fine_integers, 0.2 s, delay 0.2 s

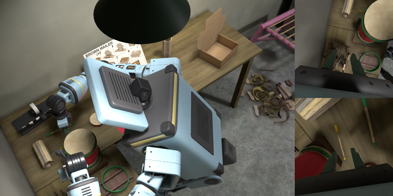R 575 -25 105, -8 16 -98, 39 -90 -17, 40. L 447 278 271, 33 -15 -93, -73 -66 -16, 40. Base. Camera 38 772 1531, 8 -59 -81, -100 -9 -3
57535,-2481,10468,-29099,-6049,637,3970,44656,27798,27146,-27998,12908,-5837,4039,0,0,0

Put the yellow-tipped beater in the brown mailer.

59934,1506,3833,-29095,-6061,582,3270,44734,27852,27103,-28010,12912,-5836,4039,3,5,0
